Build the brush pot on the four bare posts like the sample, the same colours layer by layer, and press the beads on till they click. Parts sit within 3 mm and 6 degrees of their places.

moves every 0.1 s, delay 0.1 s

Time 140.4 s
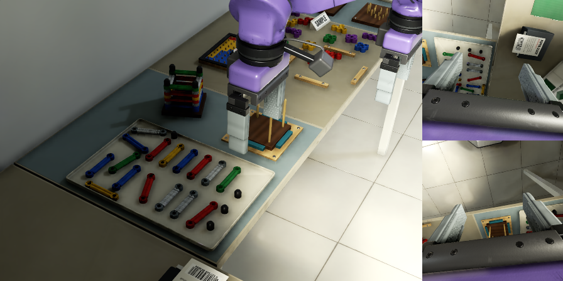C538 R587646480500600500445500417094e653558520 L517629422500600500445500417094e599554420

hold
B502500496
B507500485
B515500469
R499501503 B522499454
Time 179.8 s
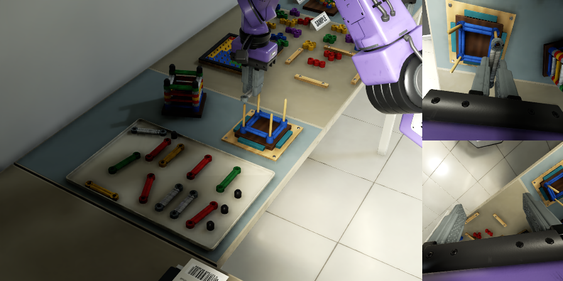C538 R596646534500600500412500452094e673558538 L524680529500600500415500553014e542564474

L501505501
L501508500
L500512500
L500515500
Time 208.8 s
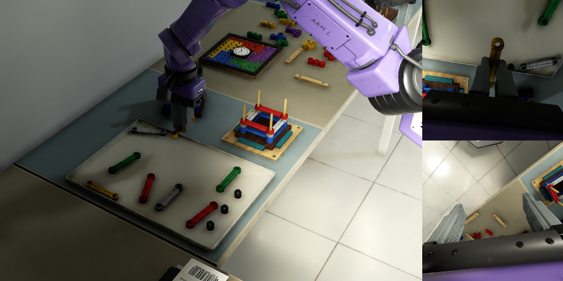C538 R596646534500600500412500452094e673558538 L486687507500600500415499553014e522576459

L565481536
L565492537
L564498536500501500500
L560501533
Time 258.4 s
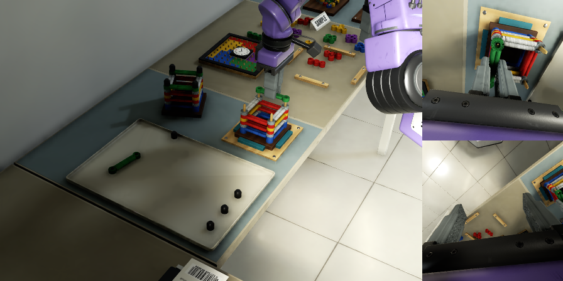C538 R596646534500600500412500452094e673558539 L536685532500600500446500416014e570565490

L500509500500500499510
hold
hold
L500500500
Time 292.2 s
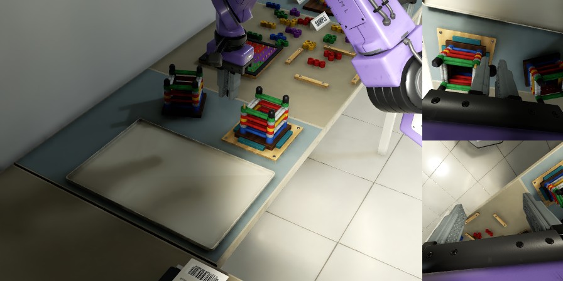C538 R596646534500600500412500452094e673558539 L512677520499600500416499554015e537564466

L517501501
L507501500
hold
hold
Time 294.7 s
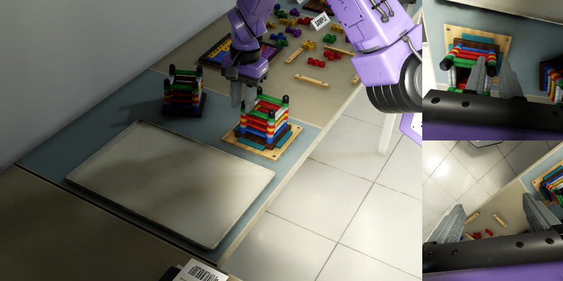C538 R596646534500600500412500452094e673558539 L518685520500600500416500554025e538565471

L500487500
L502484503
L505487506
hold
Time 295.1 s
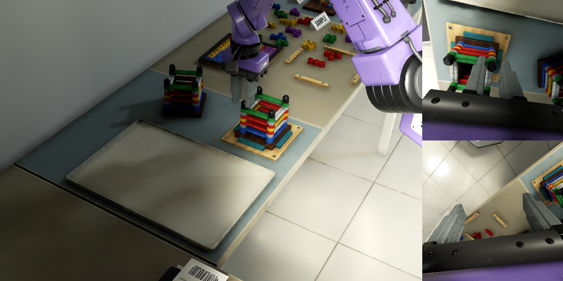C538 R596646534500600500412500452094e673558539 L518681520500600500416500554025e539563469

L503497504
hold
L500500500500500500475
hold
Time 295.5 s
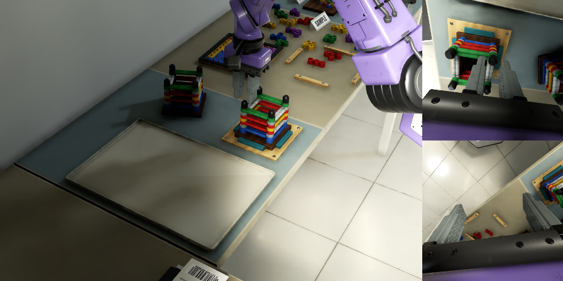C538 R596646534500600500412500452094e673558539 L519680522500600500416500554024e541563469

hold
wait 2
L500504500
L500507500
L500507500
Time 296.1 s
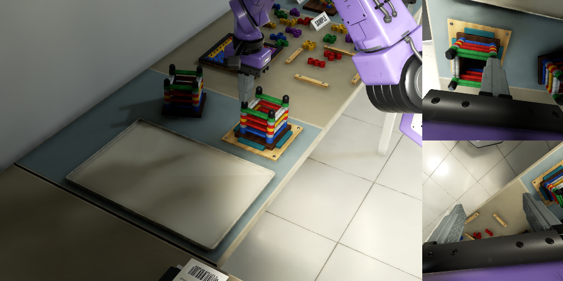C538 R596646534500600500412500452094e673558539 L519680521500600500416500554000e540563469

hold
hold
L500501500
hold
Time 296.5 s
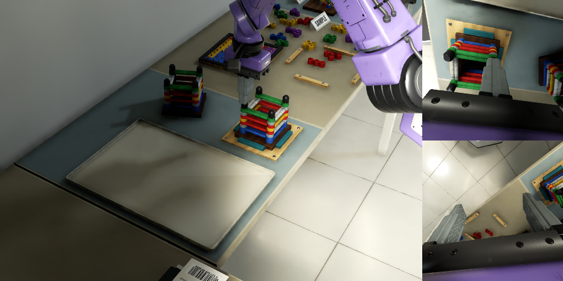C538 R596646534500600500412500452094e673558539 L519682521500600500416500554000e540563470

L500503500
L500507500
L500510500
L500512500
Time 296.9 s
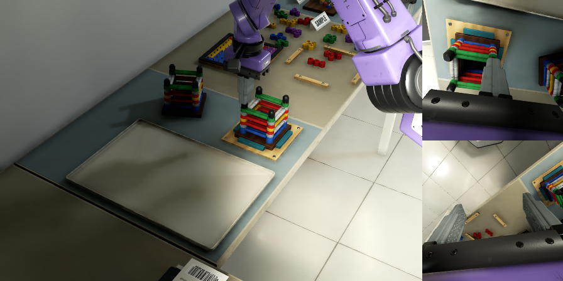C538 R596646534500600500412500452094e673558539 L519682522499600500416499554000e540564470

L500513500
L500513500
hold
hold
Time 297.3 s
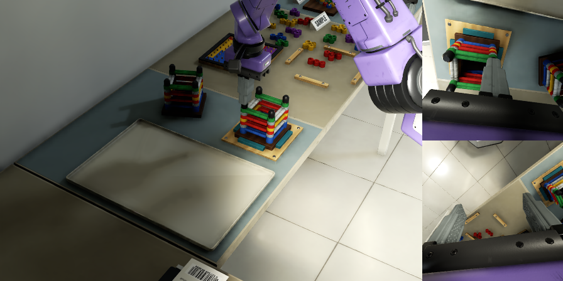C538 R597646534500600500412500452094e673558539 L519682521499600500416499554000e540564471

L500502500
L502493498
L514489491
L529487482
L541493474
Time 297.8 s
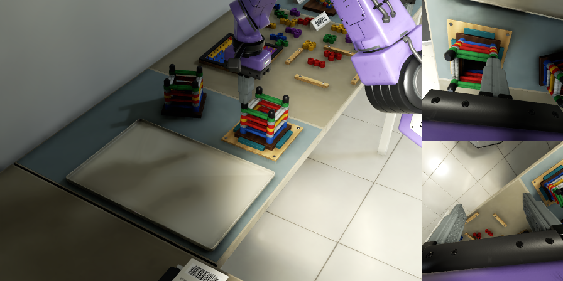C538 R596647535500600500412500452094e673558538 L520681521500600500416500554000e541562469

L541500474
L528507482
L513511492
L503512498500500499500
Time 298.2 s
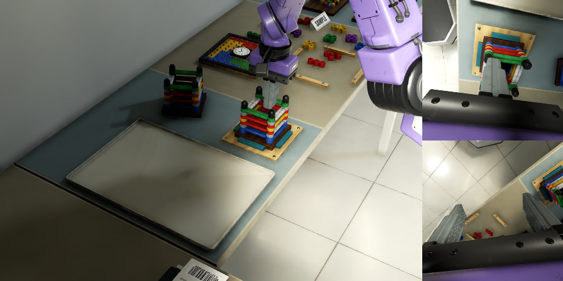C538 R596646534500600500412500452094e673558539 L534679512499600500416499554000e549557466

L500511500
L500510500
L500511500
hold
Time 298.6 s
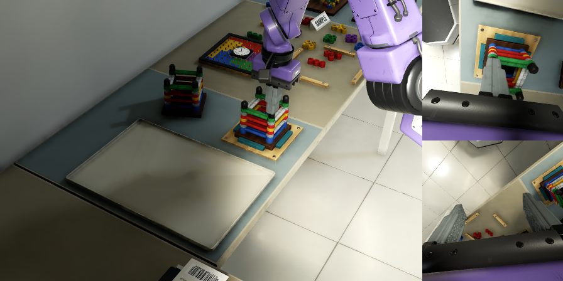C538 R596646534500600500412500452094e673558539 L534682512499600501416499554000e548557467

hold
hold
hold
L500501500
L501493502
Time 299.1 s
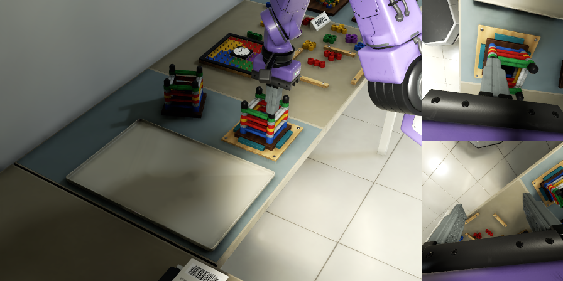C538 R597646534500600500412500452094e673558539 L534682512499600501416499554000e548557468

L509488514
L518487529
L526493539
L526501540
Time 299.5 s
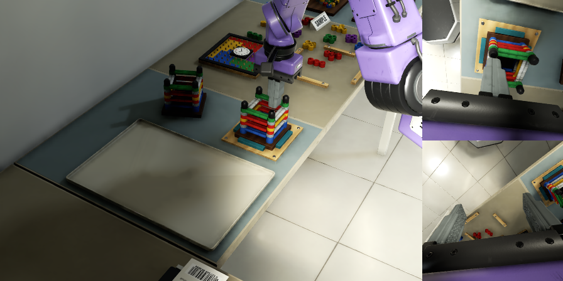C538 R596646534500600500412500452094e673558539 L536680515500600500416500554000e550557468

L518508528
L508512514
L502512503
L500511499
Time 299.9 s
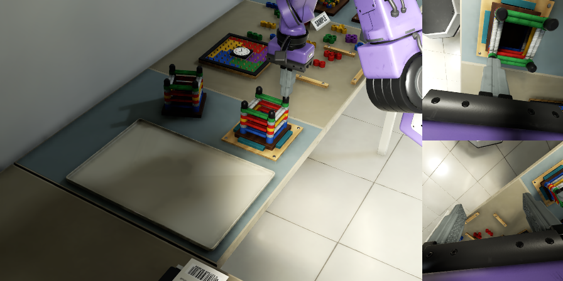C538 R596646534500600500412500452094e673558538 L544680527500600500416500554000e553559476

L501511499
L500513499
L500513499
hold
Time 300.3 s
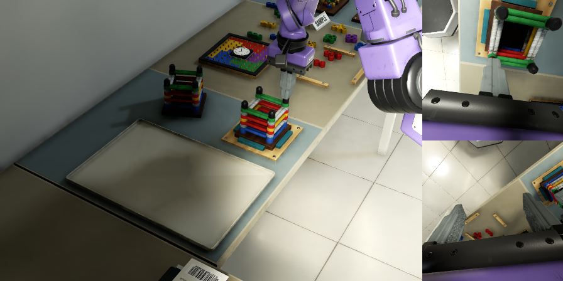C538 R596646534500600500412500452094e673558539 L544682527499600501416499554000e553560478

hold
L500502499
L498493500
L485488508
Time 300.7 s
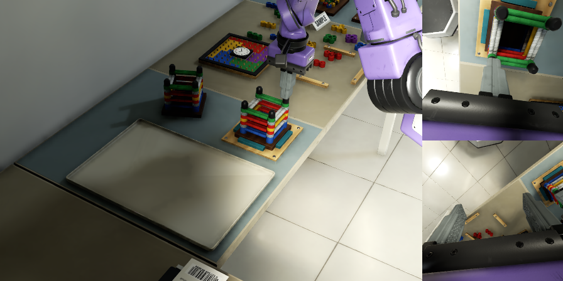C538 R596646534500600500412500452094e673558539 L544682527499600501416499554000e553560478

L471487518
L462494524
L460502524
L471508518
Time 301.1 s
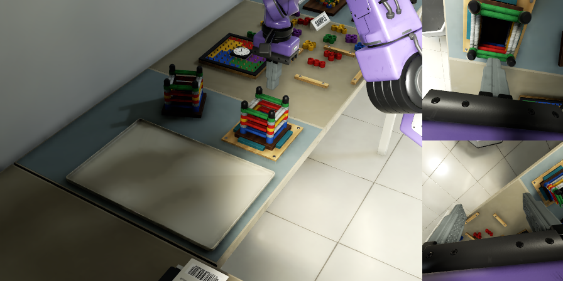C538 R596646534500600500412500452094e673558538 L536678532500600500416500554000e549562477

L486511509
L497512502
L501510500
L501511499
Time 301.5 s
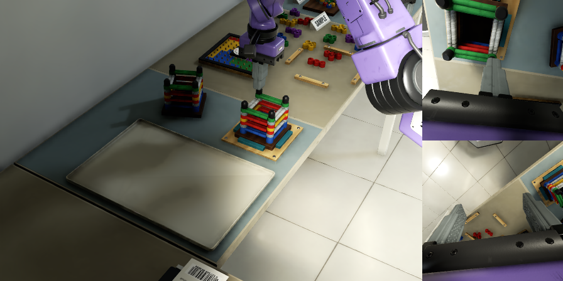C538 R596646534500600500412500452094e673558539 L528682537500600500416500554000e545567480

L501513499
hold
L501512499
hold
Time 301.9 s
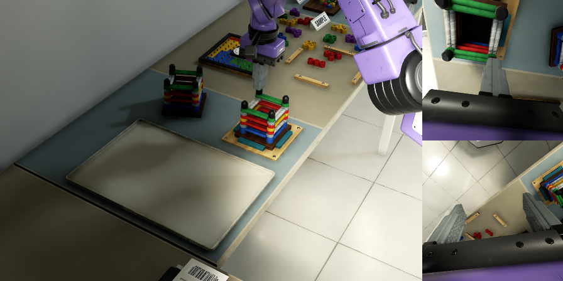C538 R596646534500600500412500452094e673558539 L528682537499600501416499554000e545567481

hold
L501502499
L501491498499500499540
L502479495499500499540
L503469489500500499540
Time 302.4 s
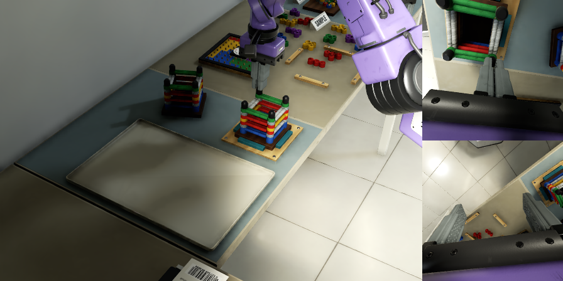C538 R596646534500600500412500452094e673558538 L528681537500600500416500554021e545567480

L506465480500500500540
L507467472500500500540
L506474471499500500519
L506482475
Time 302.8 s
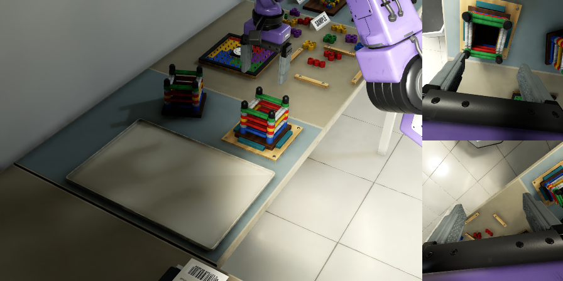C538 R596646534500600500412500452094e673558539 L530670531500600500416500554086e548559471

L504490484
hold
hold
hold
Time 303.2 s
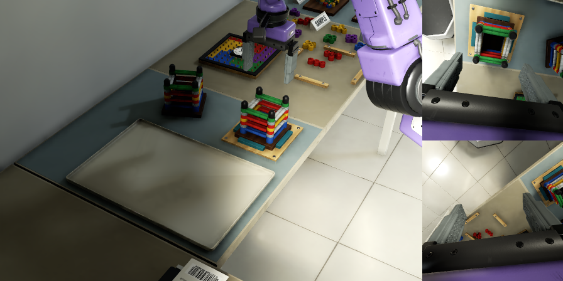C538 R596646534500600500412500452094e673558539 L532665524500600500416500554094e550555464

L500500500
hold
hold
hold
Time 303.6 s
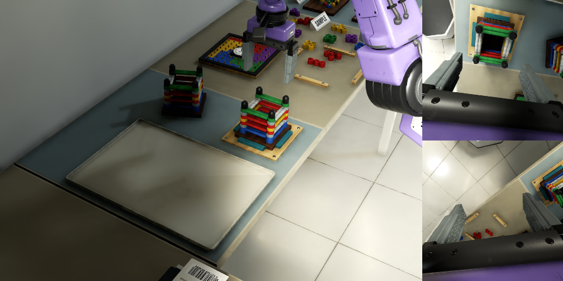C538 R596646534500600500412500452094e673558539 L532665524500600500416500554094e550555464

hold
hold
hold
hold
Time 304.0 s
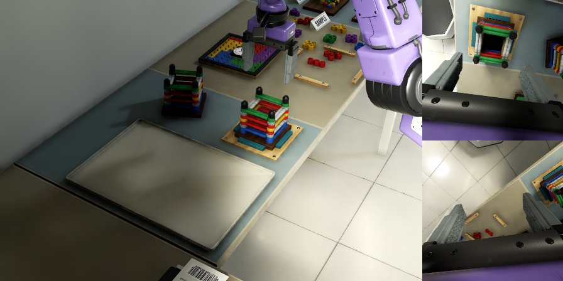C538 R596646534500600500412500452094e673558539 L532665524500600500416500554094e550555464

done
